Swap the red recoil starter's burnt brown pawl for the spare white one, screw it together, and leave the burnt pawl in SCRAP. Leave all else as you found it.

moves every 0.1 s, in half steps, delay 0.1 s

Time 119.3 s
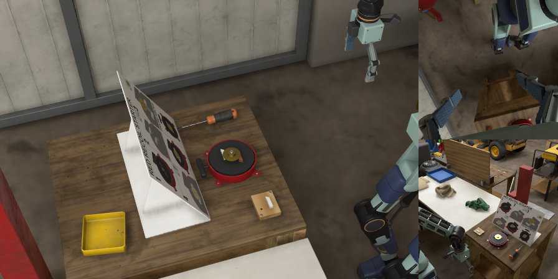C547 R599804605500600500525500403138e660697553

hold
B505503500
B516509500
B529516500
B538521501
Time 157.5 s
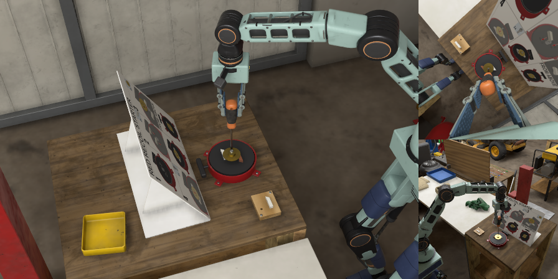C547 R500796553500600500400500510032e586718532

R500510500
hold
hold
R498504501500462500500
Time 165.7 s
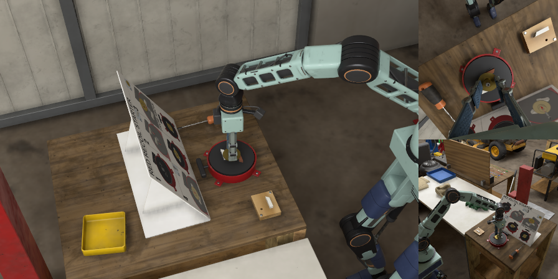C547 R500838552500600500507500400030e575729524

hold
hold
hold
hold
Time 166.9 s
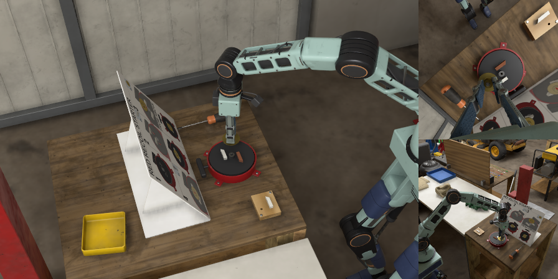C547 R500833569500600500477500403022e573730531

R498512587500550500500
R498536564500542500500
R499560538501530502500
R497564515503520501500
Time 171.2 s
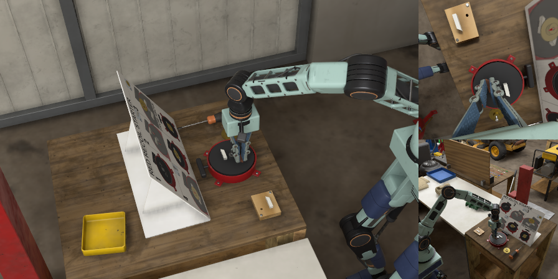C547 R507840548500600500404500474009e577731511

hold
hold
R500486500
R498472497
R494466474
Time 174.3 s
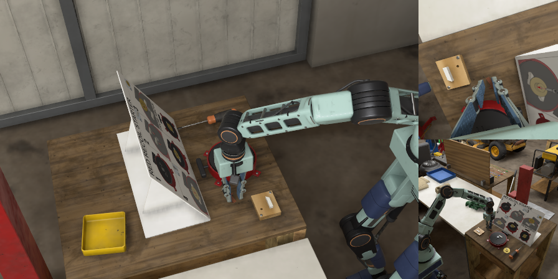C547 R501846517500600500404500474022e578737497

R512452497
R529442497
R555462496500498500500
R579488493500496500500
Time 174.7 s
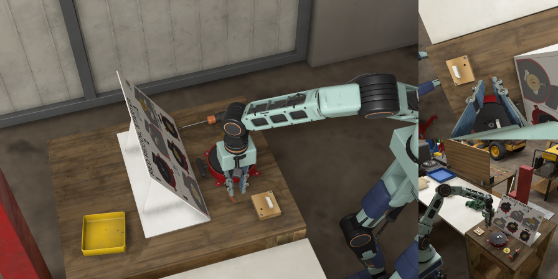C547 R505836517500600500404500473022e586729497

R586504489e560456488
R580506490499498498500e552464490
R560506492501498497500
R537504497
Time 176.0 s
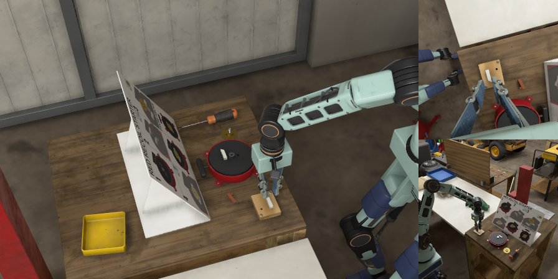C547 R525840514500600500404500471022e596721494

R499522498498502501500
R500516500498502501478
R500510500500500500500
hold
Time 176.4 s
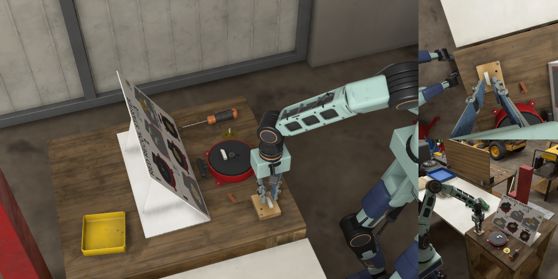C547 R525844514500600500404500472016e594723494

hold
hold
hold
hold
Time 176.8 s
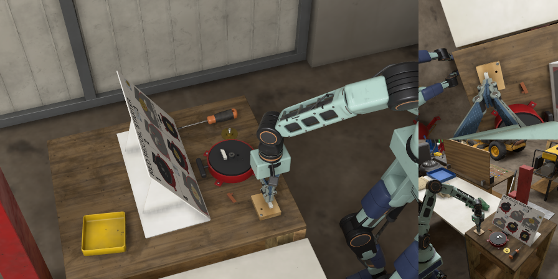C547 R525844513500600500404500472000e594723494

hold
R500502500500500500516
hold
hold
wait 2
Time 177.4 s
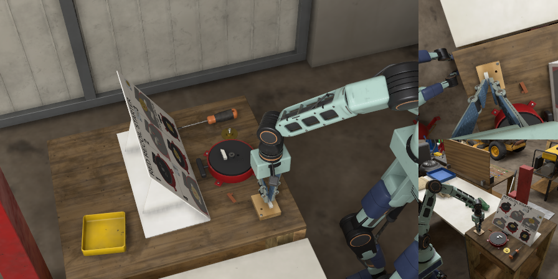C547 R525844513500600500404500472020e595723494

hold
hold
R501508502
R501510502500502500478
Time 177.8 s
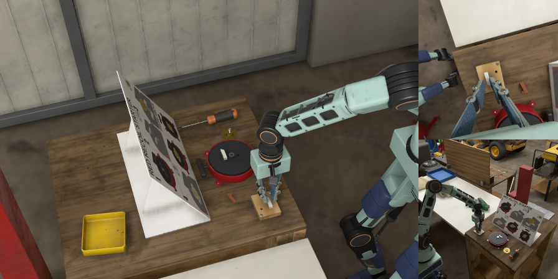C547 R525844513500600500404500472021e594723494

hold
hold
hold
hold
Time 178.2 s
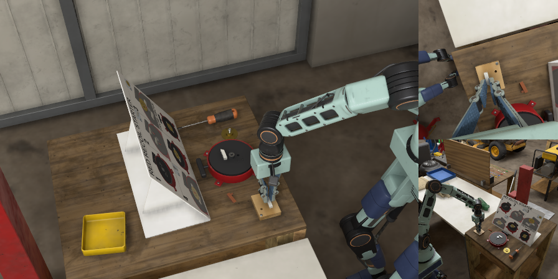C547 R525844514499600500404499473000e595723494

hold
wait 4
R500506500
R500500500
R500496500
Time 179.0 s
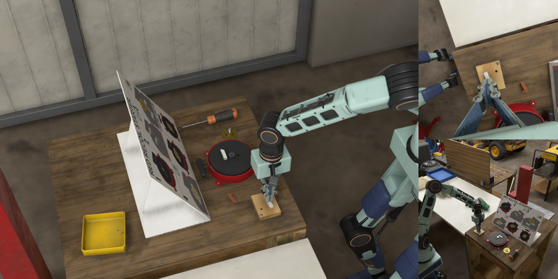C547 R525844514500600500404500473000e595723494

R500494500
R500494500
hold
hold
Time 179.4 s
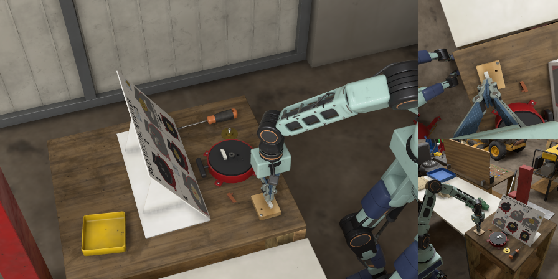C547 R525843514500600500404500473000e595722494

hold
R500500500500500500524
hold
hold
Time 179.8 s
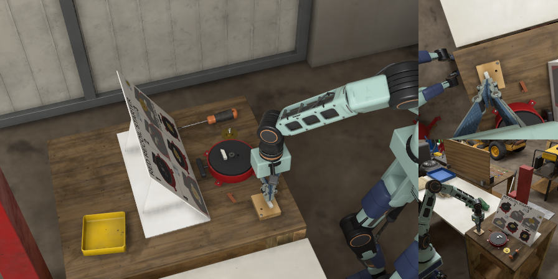C547 R525843514500600500404500473010e595722494

hold
hold
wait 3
R500504500500494500500
R497508499500490500500
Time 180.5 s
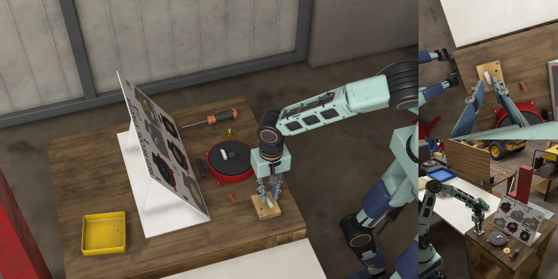C547 R525843514500600500404500472024e595722494

R497510499500488500500
R497510499500488500500
R498506501
R498502501500498500500
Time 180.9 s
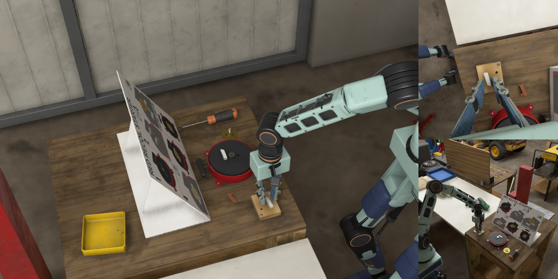C547 R525845514500600500407500464024e594723495

R500500500
hold
R500500500500500500476
R500500500
hold
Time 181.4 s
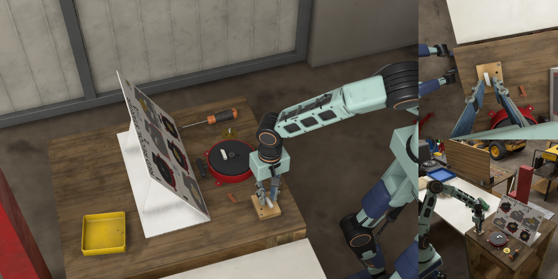C547 R525845514500600500407500464017e594723495

hold
hold
hold
hold
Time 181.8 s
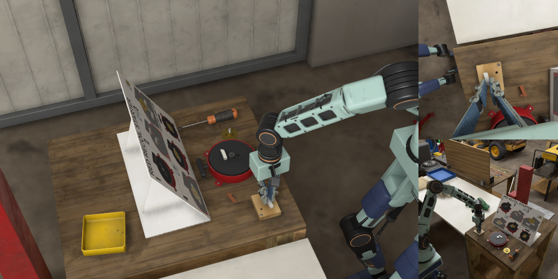C547 R525845514500600500407500464009e594723495

hold
R500486500500496500500
R498472504500488500500
R493462516500462500500
R487462526500434500500
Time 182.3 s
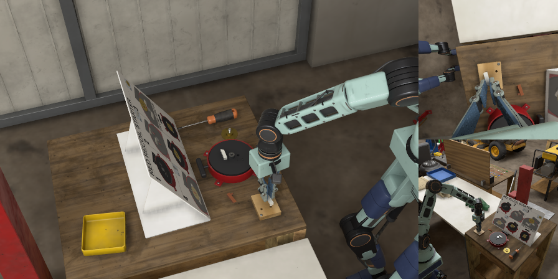C547 R524840515500600500413500451009e595720498

R483470531500414500500
R481480534500404500500
R481490539500404500500
R478494541498402501500
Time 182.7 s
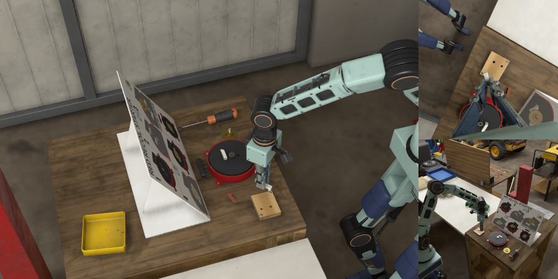C547 R520836522500600500464500407009e593717508

R477496544498402501500e480500542
R477496544500402500500
R478498541501402502500
R478498541501400502500
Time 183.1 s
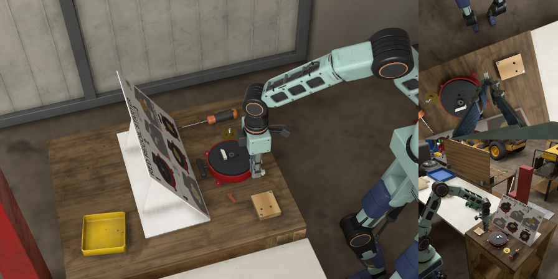C547 R515835533500600500546500411009e588717517

R479498540499400503500
R479498540498404501500
R479500540500400500500
R478500538501402502500
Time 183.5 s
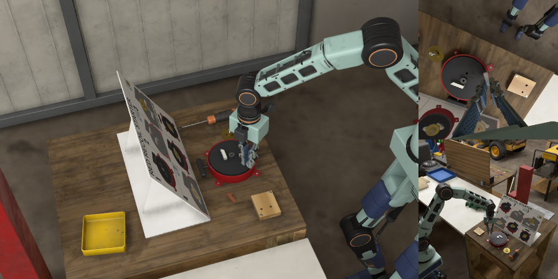C547 R511835541500600500590500457009e585718528

R480500537501406502500
R483500535500416500500
R487500526500436500500e492508521
R491500517501460502500
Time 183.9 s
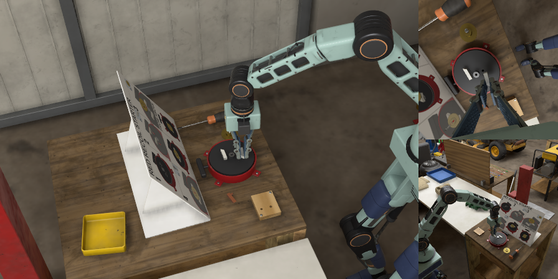C547 R507835548500600500598500518009e583720535

R497500506501480502500
hold
R500502500
hold
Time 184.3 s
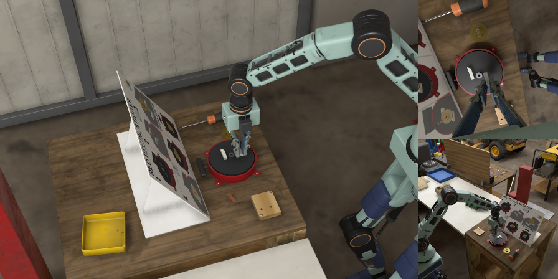C547 R507835549499600500596500527009e583720536

hold
hold
R499510498
R501518497
R501518497
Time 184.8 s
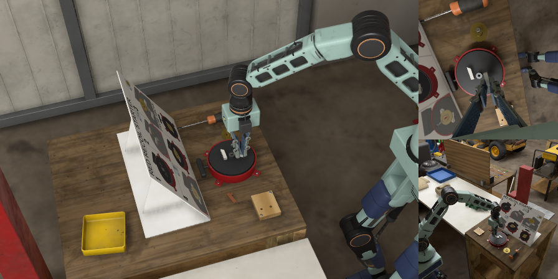C547 R507837548500600500596500526009e582721536

R501514497
R499512498
R499510498
R500506500
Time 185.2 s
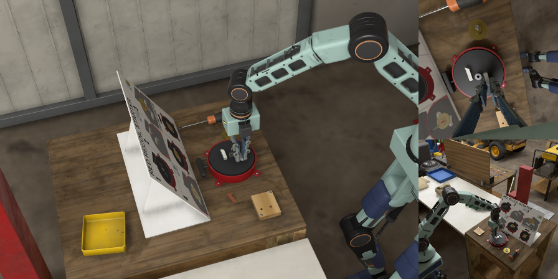C547 R507840548500600500596500526009e581722536

R500502500
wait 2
R500504500
R500508500499500498510
R500508500499500498509
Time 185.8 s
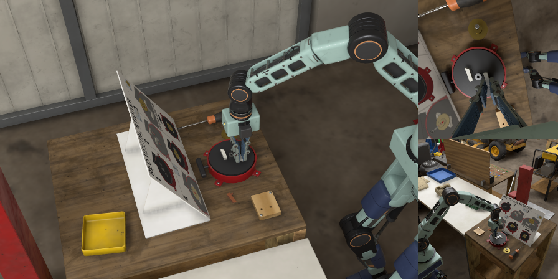C547 R507840548500600500596500526009e580723536

hold
hold
hold
hold
R500484500
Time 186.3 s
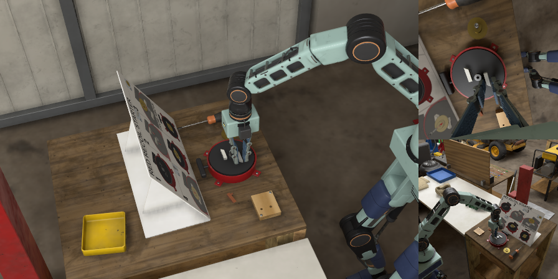C547 R507841548500600500596500526018e580723536

R499470503500502500518
R496458521500510500500
R493458543500520500500
R484470572500534500500
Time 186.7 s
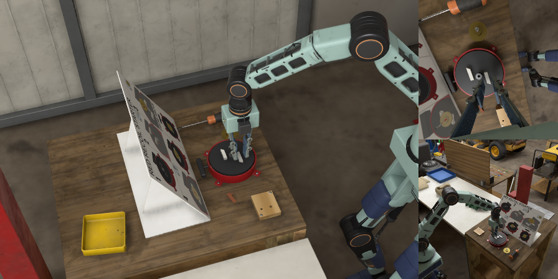C547 R506834551500600500598500521033e582721537

R482492589500544500500
R479502598500550500500
R480504597500548500500
R481508587500544500500
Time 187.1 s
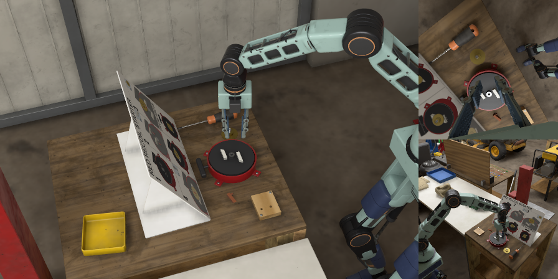C547 R502832570500600500599500488036e577726545

R485518574500538500500
R491526544503522501500
R496528516
R500518500
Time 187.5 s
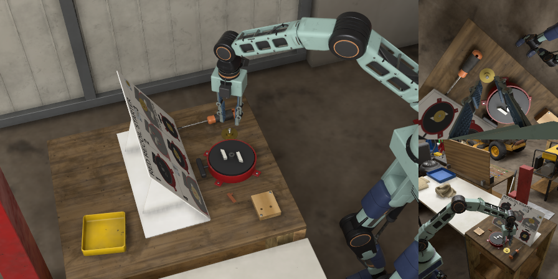C547 R500836584500600500594500466036e573732549

R499508498500500500500
hold
hold
hold
